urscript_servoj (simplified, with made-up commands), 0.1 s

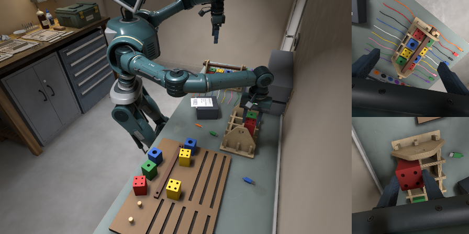R joints 89 45 -84 52 -94 93 116, 582 -422 1004, 0 0 -100, -94 33 0, 43. L joints 110 28 -87 88 -72 103 -118, 468 110 1163, 0 0 -100, 0 100 0, 110. Torso joints 424. Base. Camera 322 -1100 1599, -6 76 -65, 100 5 -3
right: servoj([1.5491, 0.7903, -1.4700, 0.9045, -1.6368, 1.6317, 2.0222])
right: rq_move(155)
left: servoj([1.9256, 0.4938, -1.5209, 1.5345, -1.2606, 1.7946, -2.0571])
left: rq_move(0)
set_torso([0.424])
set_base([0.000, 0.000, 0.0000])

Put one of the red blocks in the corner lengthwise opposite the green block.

right: servoj([1.5174, 0.7944, -1.4712, 0.9090, -1.6387, 1.5966, 2.0232])
right: rq_move(178)
left: servoj([1.9255, 0.4945, -1.5208, 1.5355, -1.2604, 1.7945, -2.0564])
set_base([0.000, 0.000, -0.0001])
